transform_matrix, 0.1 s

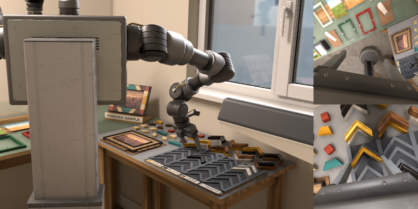R 469 -478 36, 28 -38 -88, -80 -60 1, 87. L 588 235 498, 0 0 -100, 0 -100 0, 110. Base. Camera -1146 -184 619, 97 -8 -23, -8 -100 2
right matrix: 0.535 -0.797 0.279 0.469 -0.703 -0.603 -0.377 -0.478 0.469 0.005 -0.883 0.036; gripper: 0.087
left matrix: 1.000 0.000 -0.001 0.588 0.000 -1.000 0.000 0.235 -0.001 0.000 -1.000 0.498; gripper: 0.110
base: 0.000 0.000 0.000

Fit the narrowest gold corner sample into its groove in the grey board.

right matrix: 0.535 -0.797 0.280 0.470 -0.703 -0.604 -0.376 -0.478 0.469 0.004 -0.883 0.033; gripper: 0.077
left matrix: 1.000 0.000 0.000 0.588 0.000 -1.000 0.000 0.235 0.000 0.000 -1.000 0.498
